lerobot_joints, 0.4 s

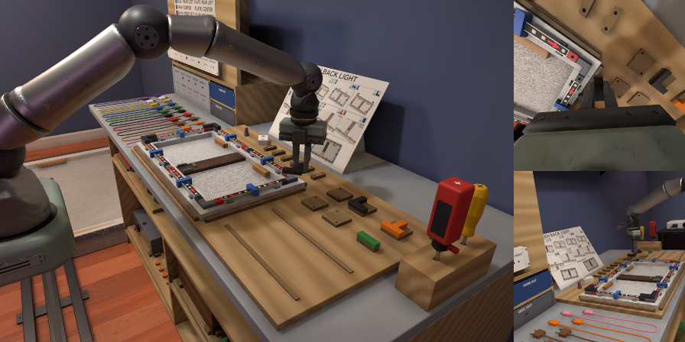R joints 17 51 5 63 -4 66 -52, 682 -170 99, 0 0 -100, 64 -77 0, 15. Torso joints 453. Camera 133 -839 502, 47 76 -44, 85 -53 0
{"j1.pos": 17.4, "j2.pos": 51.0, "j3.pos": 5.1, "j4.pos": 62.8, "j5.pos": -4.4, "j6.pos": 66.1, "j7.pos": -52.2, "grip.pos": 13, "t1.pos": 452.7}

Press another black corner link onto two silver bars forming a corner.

{"j1.pos": 17.9, "j2.pos": 51.1, "j3.pos": 12.7, "j4.pos": 64.5, "j5.pos": -10.9, "j6.pos": 65.3, "j7.pos": -80.8, "grip.pos": 0, "t1.pos": 452.7}
